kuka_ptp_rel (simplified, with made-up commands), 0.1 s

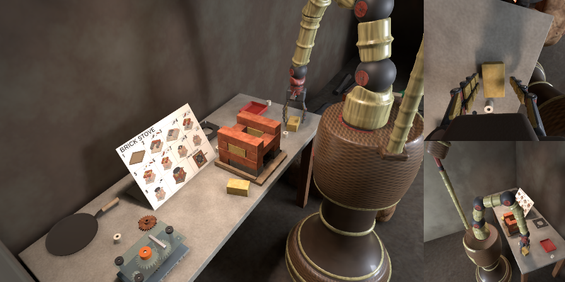R joints 55 17 50 100 0 13 47, 275 -344 54, -1 1 -100, -98 19 1, 78. Torso joints 256. Base. Camera 356 1072 949, 21 -78 -59, -98 -20 -9

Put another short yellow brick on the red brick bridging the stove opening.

PTP_REL {A1 -0.02, A2 0.49, A3 0.16, A4 -0.35, A5 -0.01, A6 -0.31, A7 0.03}
